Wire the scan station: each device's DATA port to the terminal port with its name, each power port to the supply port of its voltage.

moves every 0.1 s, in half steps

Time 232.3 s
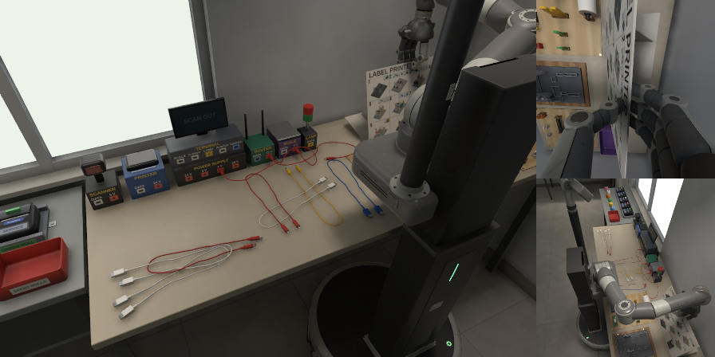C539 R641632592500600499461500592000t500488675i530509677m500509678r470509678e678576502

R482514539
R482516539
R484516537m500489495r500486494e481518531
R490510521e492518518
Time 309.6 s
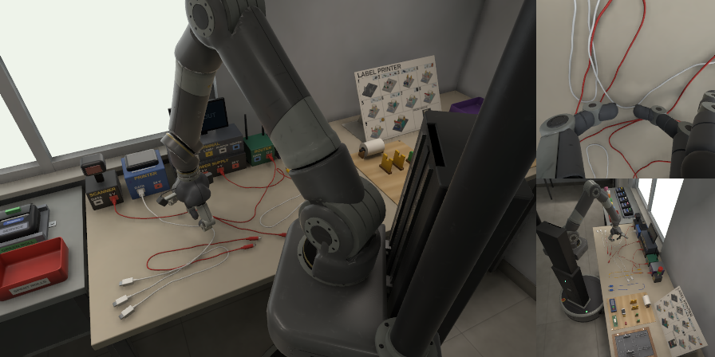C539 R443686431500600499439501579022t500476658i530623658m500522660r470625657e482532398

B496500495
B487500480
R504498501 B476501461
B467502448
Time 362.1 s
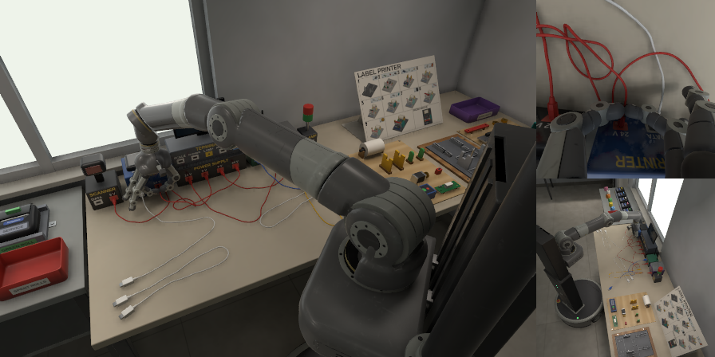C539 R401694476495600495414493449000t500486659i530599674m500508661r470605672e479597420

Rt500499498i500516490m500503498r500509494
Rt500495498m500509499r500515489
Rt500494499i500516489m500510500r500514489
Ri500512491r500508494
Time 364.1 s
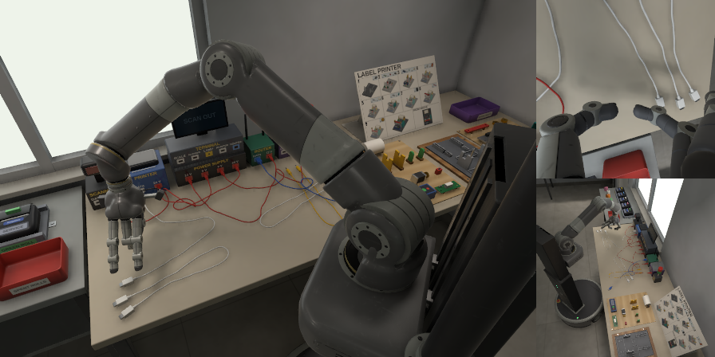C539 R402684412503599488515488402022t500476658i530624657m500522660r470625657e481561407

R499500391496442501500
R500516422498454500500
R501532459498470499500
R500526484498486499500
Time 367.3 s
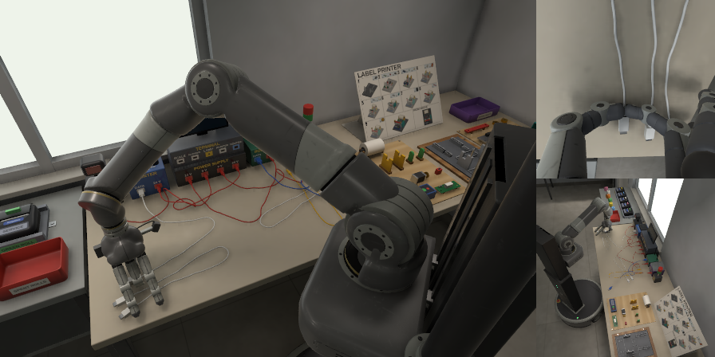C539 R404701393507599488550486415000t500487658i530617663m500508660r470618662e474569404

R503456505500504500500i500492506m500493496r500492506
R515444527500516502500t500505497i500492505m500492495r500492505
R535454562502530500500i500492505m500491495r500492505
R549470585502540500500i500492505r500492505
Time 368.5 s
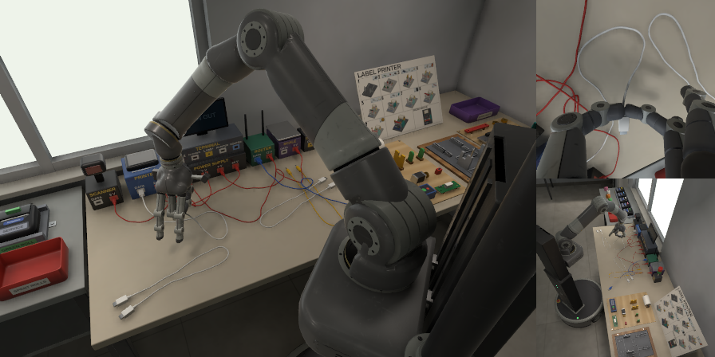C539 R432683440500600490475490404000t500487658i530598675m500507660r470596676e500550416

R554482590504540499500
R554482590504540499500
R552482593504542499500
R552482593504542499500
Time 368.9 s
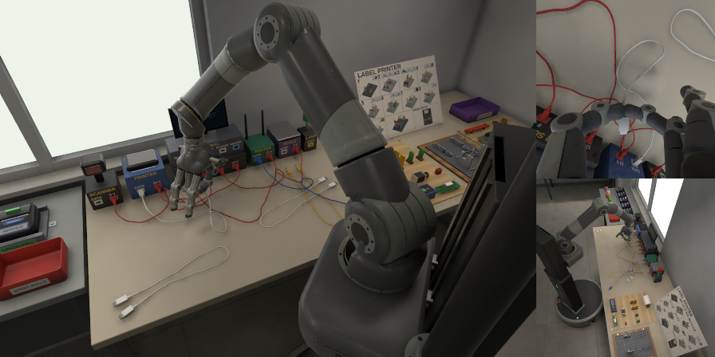C539 R444679461497600493446493416000t500487658i530598675m500507660r470595676e508549419

R552482591504542499500
R554482590501540498500
R554482590501540498500
R547488588504540499500
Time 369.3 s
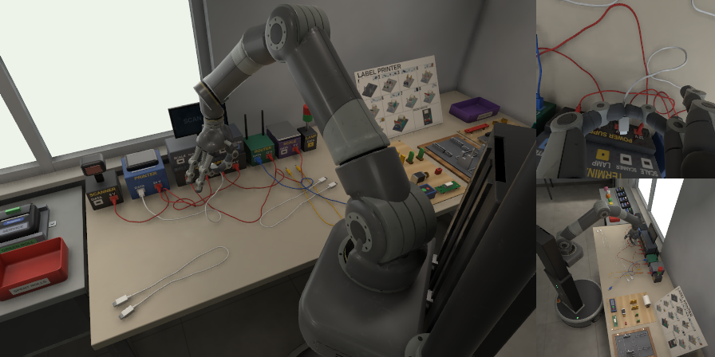C539 R456675481497600495422494437000t500487658i530598675m500507661r470595676e513550424

R542494585504538499500
R527510572504530499500
R506528550502518500500
R494530526502508500500
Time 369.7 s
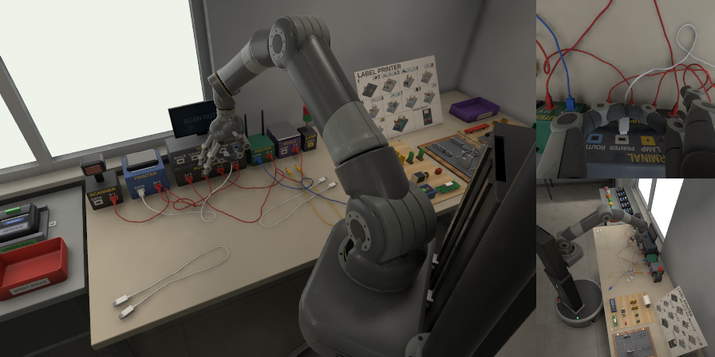C539 R462677496496600498410496457000t500487658i530598675m500507661r470595676e513557429

R494514508
hold
hold
hold
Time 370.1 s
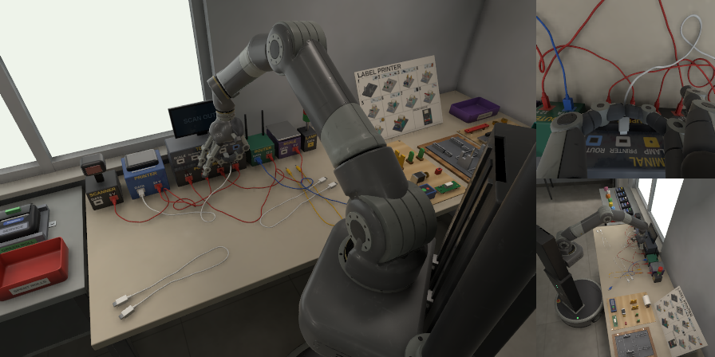C539 R461679497496600498410496458000t500487658i530598675m500507661r470595676e512559429

R498500500
hold
R499498502499502502500
R497496505
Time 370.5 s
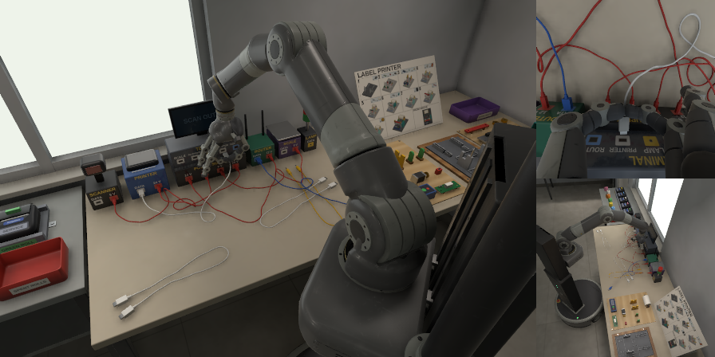C539 R461679498495600498409495458000t500487658i530598675m500507661r470595676e512559430

R497494507499502502500
R495494505499504502500
R495496505499504504500
R497496505
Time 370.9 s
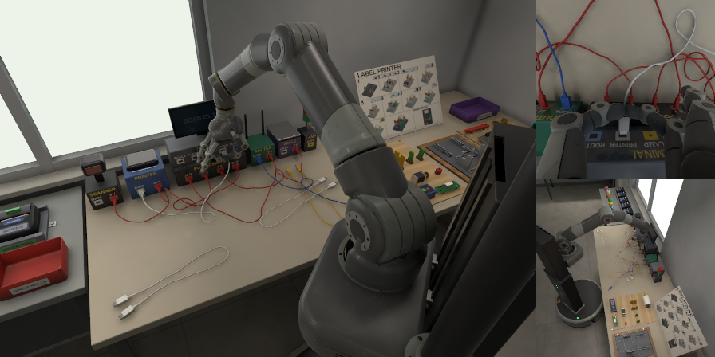C539 R460678499493600497409493460000t500487658i530598675m500507661r470595676e513560430

R497500507499502502500
R496504507
R497506507500500500500
R497504505
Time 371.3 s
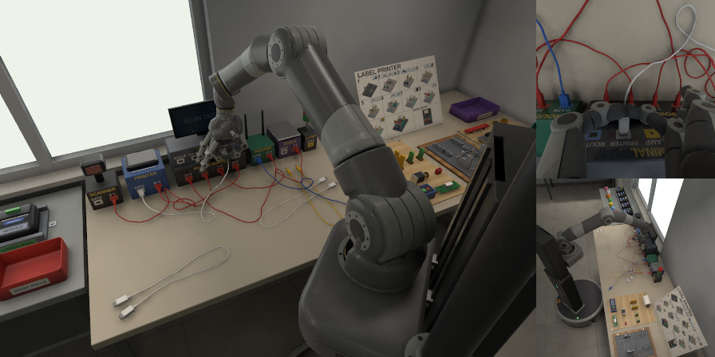C539 R459678501493600497408492461000t500487658i530598675m500507661r470595676e513562431

R497502505
R497498507
R497494507500494500500
R496490507500490500500
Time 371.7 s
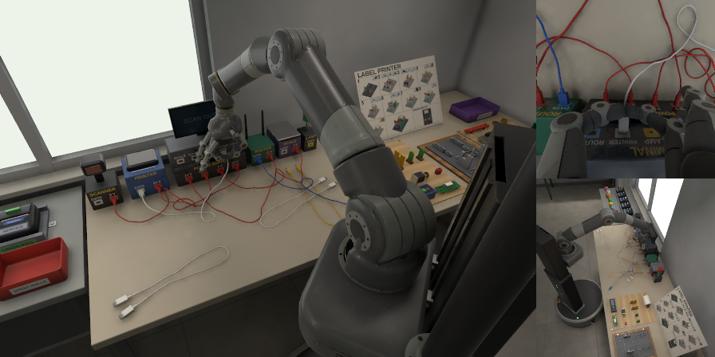C539 R459678501493600496409492458000t500487658i530598675m500507661r470595676e513563432

R496490509502488500500
R496490509502490500500
R495490514
R493492516
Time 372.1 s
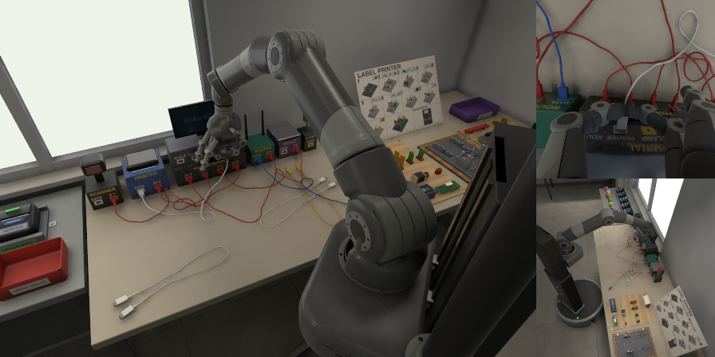C539 R458677502493600496412492454000t500487659i530598675m500507661r470595676e512564432

R494494518502498501500
R494496520
R494496518
R492494518
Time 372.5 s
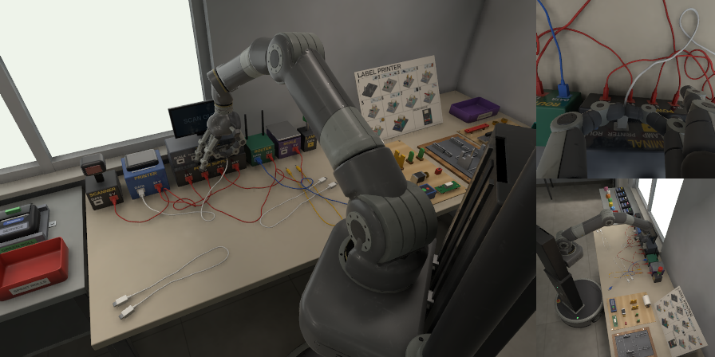C539 R458677503493600495412492454000t500487659i530598675m500507661r470595676e512565433

R490494521
R489494523
R489494523
R499504502500500500500
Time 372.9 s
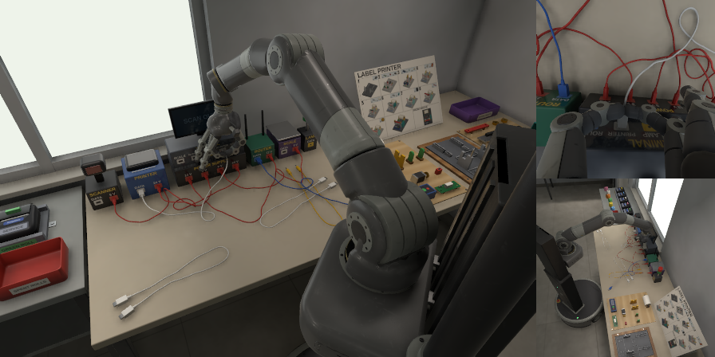C539 R458677504493600496411492454000t500486659i530598675m500507661r470595676e512566433

hold
hold
hold
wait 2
R497500503
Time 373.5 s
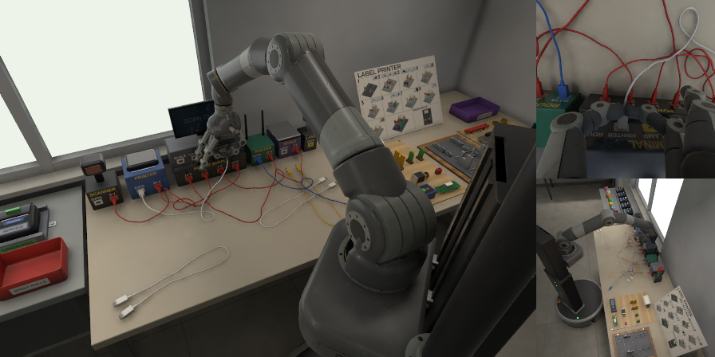C539 R458677503493600495411492455000t500487659i530598675m500507661r470595676e512565433

R498500500i500499500m500490494
Rt500504497i500506496m500495496r500507496
Rt500498498i500516490m500503498r500517491
Rt500495499i500517490m500509499r500527482
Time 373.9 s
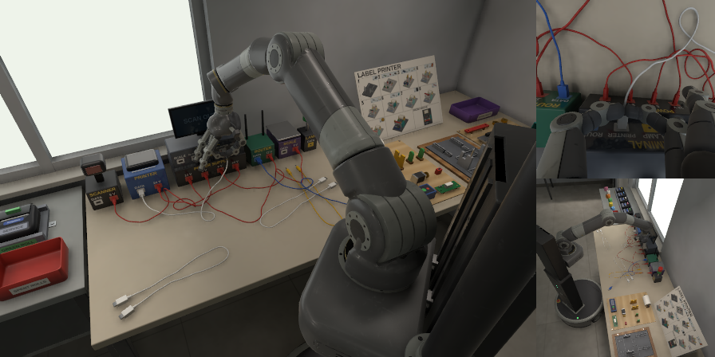C539 R458677503493600495411492454000t500486658i530603672m500508660r470602673e512565433

Rt500494499i500516489m500510500
Rt500494500i500513490r500512490
Ri500511491m500503501
Rt500497500r500503497
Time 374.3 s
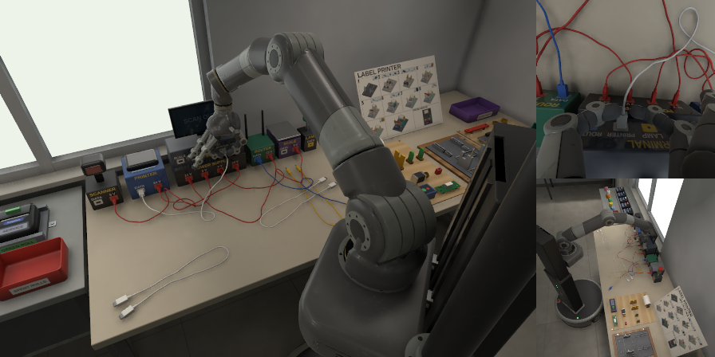C539 R457677503493600495412492454013t500480657i530621659m500517660r470621661e512565433

R501498498t500494500m500504500r500505496
R510478479500502500500m500505500
R518458461500506500500t500497501r500505496
R526448453500508500500r500504496
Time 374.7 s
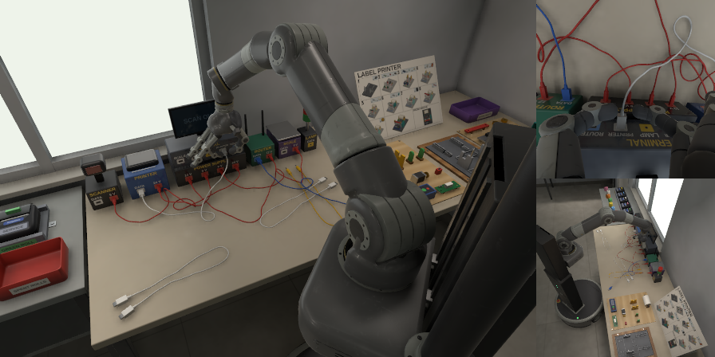C539 R459673499493600496411492456022t500476657i530625657m500521660r470623659e514558430

R532454453500512500500r500502498
R555470452498528500500
R581484450498548500500
R601500456500560500500
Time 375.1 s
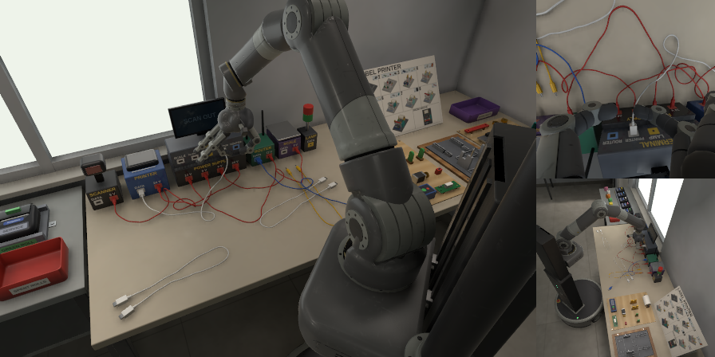C539 R472666489492600498403491477023t500476658i530625657m500522660r470625657e522542421

R610514460500566500500
R615522463500568500500
R613520463500566502500
R612518461502568500500
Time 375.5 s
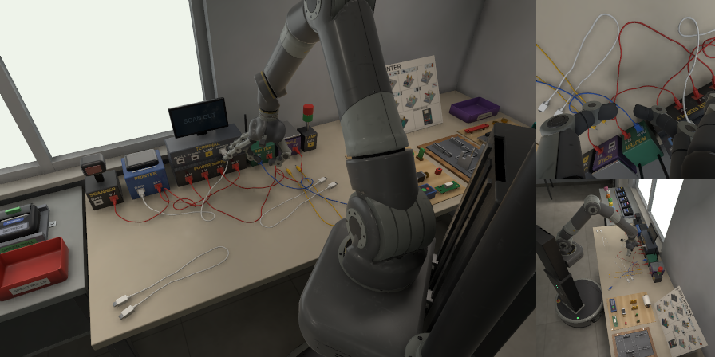C539 R496669480490599503405490528023t500476658i530625657m500522660r470625657e530532412

R612518461502568500500
R612520461500566500500
R615520463500566500500
R613520463500566500500
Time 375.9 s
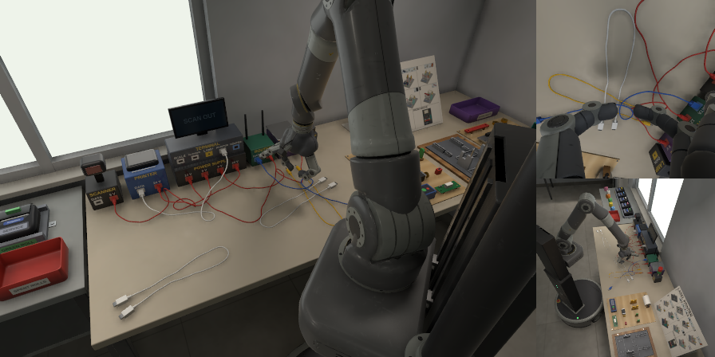C539 R522674471493599509432489572023t500476658i530625657m500522660r470625657e535527406

R611520464502568500500
R612520461502568500500
R613520463500566500500
R613520463500566500500
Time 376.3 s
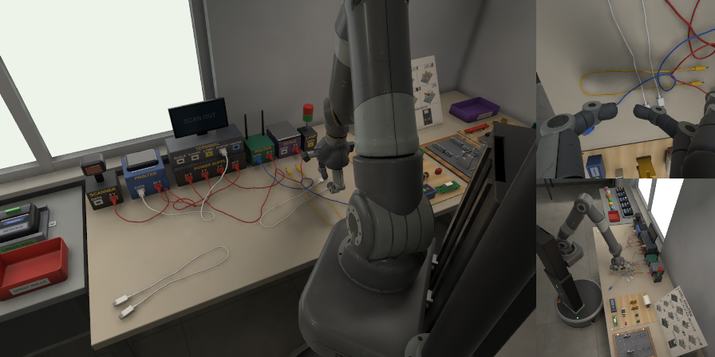C539 R547678463498599512478488597023t500476658i530625657m500522660r470625657e541525405

R613520463502568500500
R613520463502568500500
R607522465502564500500
R576532474500550500500
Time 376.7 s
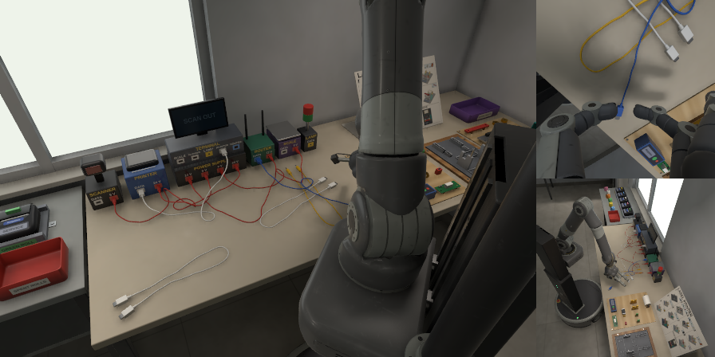C539 R572683455504599513529486595023t500476658i530625657m500522660r470625657e550526407

R542540486500534498500
R516528496500516498500
R502510500
hold
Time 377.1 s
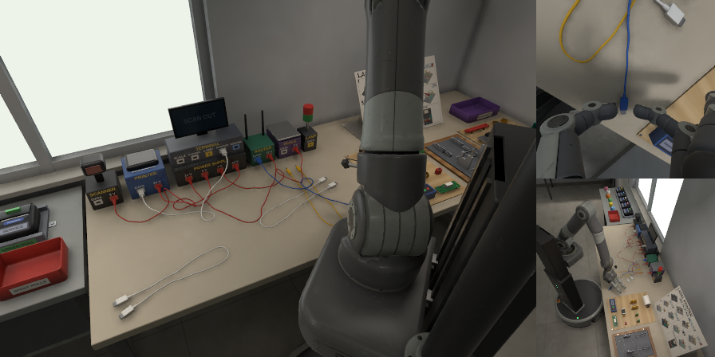C539 R577689453506599512544487589023t500476658i530625657m500522660r470625657e553529411

hold
hold
hold
R497522503t500502499i500499501m500498499r500499501
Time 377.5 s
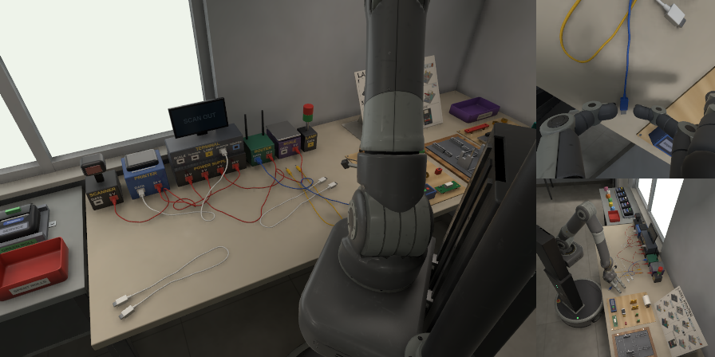C539 R577689453506599512543487589023t500476658i530625657m500522660r470625657e552529411

R496544507502502500500t500504499i500495505m500495498r500495504
R498546509t500501500i500500501m500499500r500499500
R499536506t500502499i500498502m500497499r500498501
R499528504t500499500i500502498m500500501r500503498
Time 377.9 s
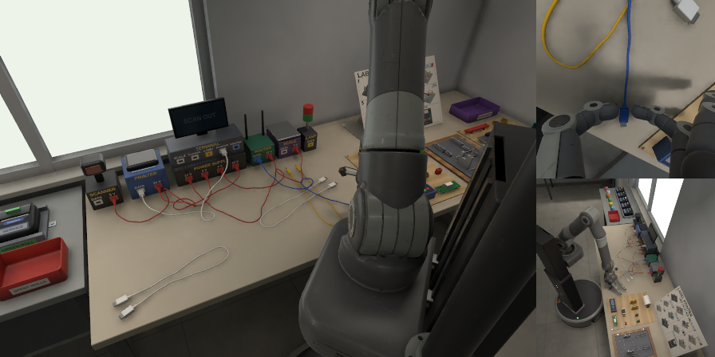C539 R577698454506599512544486589018t500478658i530623659m500519659r470622659e557536418

R499524504t500502499i500500499m500496499r500500501
R500514502t500500501i500502498m500499500r500502499
Rt500503499i500501499m500496498r500498502
Rt500501501i500503497m500501501r500501499
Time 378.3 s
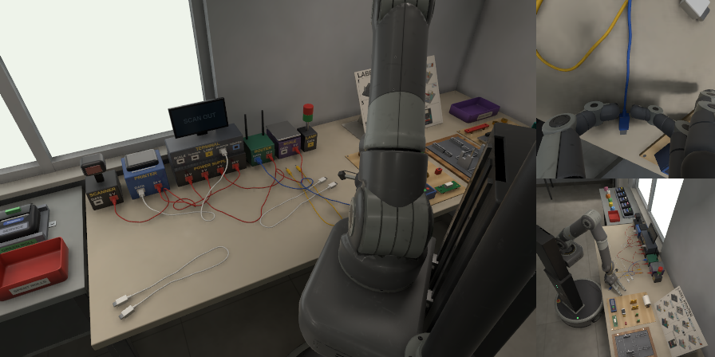C539 R577701455506599513544486589015t500479657i530620661m500517659r470624658e559538421

Ri500505496
hold
Rt500503501m500497501
Rt500505500m500495500
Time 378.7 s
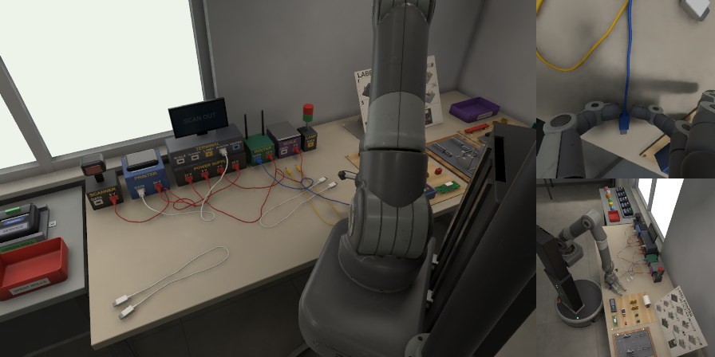C539 R577701455506599513544486589014t500480658i530622659m500517660r470623659e559538420

Rm500495500
Rt500504500m500495500
Rt500504500m500495500
Rm500495500
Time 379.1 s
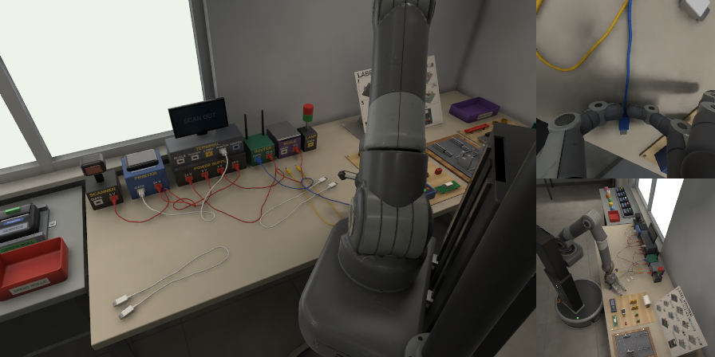C539 R577701455506599513544486589002t500485658i530623659m500511660r470623659e559538420

Rt500504500m500495500
Rt500504500m500497500
Rt500500499m500499500
Rt500502498i500501499m500495497r500500499
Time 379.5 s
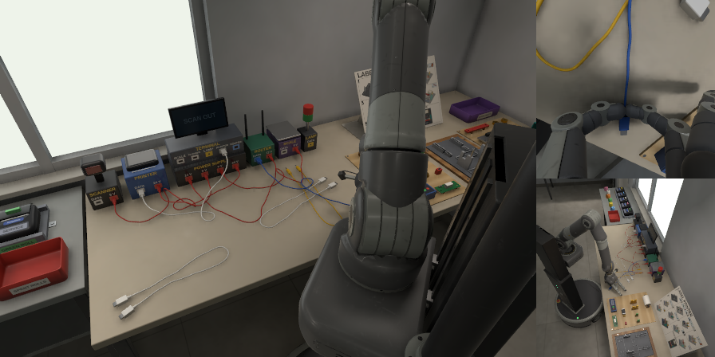C539 R577701455506599513544486589000t500487658i530623659m500509661r470623659e559538420

Rt500503498i500498502m500493497r500497502
Ri500496504m500494497r500496503
Ri500495504r500497502
Ri500496503
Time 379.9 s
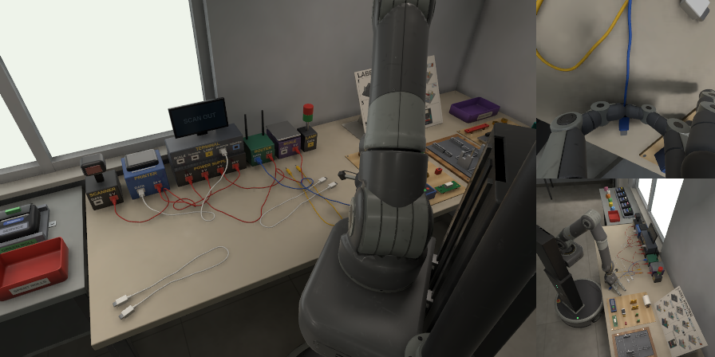C539 R577701455506599513544486589000t500487658i530619662m500508661r470614666e559538420

Ri500496503r500502498
R500494500i500496503r500504497
R498470500500498500500i500496503
R494442499500494500500m500494496
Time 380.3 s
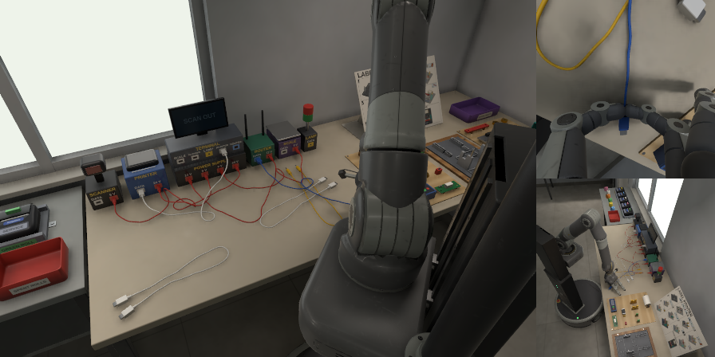C539 R576698455506599513544486589000t500487658i530614666m500508661r470612667e558536419

R472426496500484500500t500504498i500496502m500493496r500502498
R452422495498476500500i500496503m500492495r500500499
R439422496498470500500t500505497i500494504r500499500
R436422497498468499500i500492505m500491495r500501500
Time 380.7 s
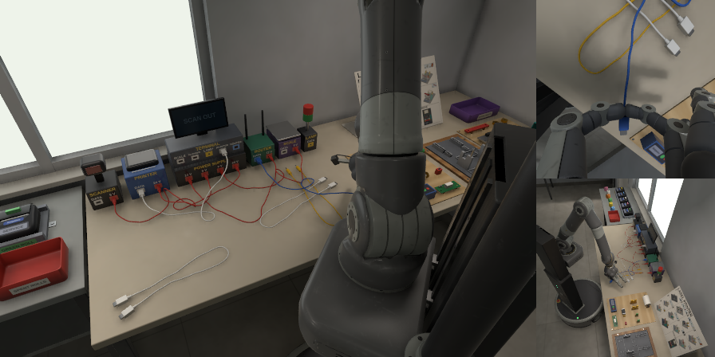C539 R567681454504599514528486595000t500487658i530610669m500508661r470608670e547524404

R433422495498468499500t500506497i500495503r500501499
R431424496498468500500i500496502
R434424497498468500500i500496502r500498501
R433422495498468500500i500496502r500495503
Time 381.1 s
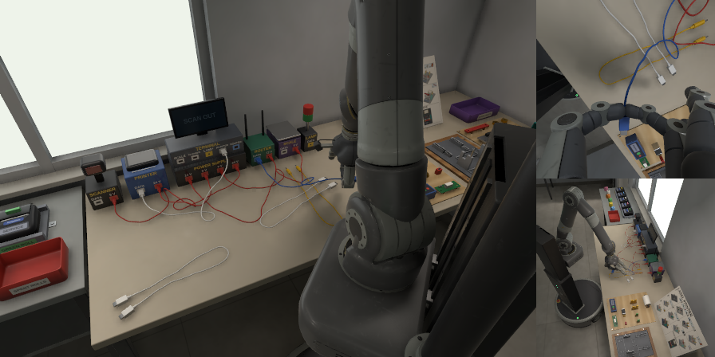C539 R552664453501599514504486599000t500488658i530603673m500508661r470608670e540516386

R428426492498468500500i500495502m500490494r500494504
R425432489498468499500i500496502r500495503
R419440486498468499500i500496502
R412450482498466500500i500496502r500499500
